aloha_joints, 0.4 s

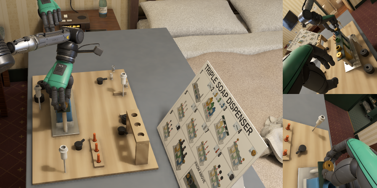R joints 135 8 -125 77 125 -110 173, 502 -97 130, 0 0 -100, -51 -86 0, 17, tips 16 31 124, 24 61 125, 6 64 126, -10 43 56, -22 42 51. L joints 136 82 -110 100 143 -73 -66, 476 278 204, 13 -28 -95, -15 94 -30, 28, tips 15 -25 124, 24 -68 125, 7 -68 125, -10 -40 66, -21 -39 60. Torso joints 169. Base. Camera 483 -1174 902, 20 80 -56, 98 -22 4
[2.378, 1.426, -1.921, 1.747, 2.501, -1.269, -1.153, 0.29, 0.015, -0.025, 0.124, 0.024, -0.068, 0.125, 0.007, -0.068, 0.125, -0.010, -0.040, 0.066, -0.021, -0.039, 0.060, 2.360, 0.142, -2.174, 1.341, 2.185, -1.928, 3.017, 0.17, 0.016, 0.031, 0.124, 0.024, 0.061, 0.125, 0.006, 0.064, 0.126, -0.010, 0.043, 0.056, -0.022, 0.042, 0.051, 0.169, 0.000, 0.000, 0.000]

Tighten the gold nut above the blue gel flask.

[2.378, 1.427, -1.921, 1.746, 2.501, -1.269, -1.154, 0.29, 0.015, -0.025, 0.124, 0.024, -0.068, 0.125, 0.007, -0.068, 0.125, -0.010, -0.040, 0.066, -0.021, -0.039, 0.060, 2.357, 0.141, -2.174, 1.334, 2.185, -1.933, 3.016, 0.20, 0.016, 0.029, 0.124, 0.024, 0.062, 0.125, 0.006, 0.065, 0.126, -0.010, 0.043, 0.056, -0.022, 0.042, 0.051, 0.169, 0.000, 0.000, 0.000]
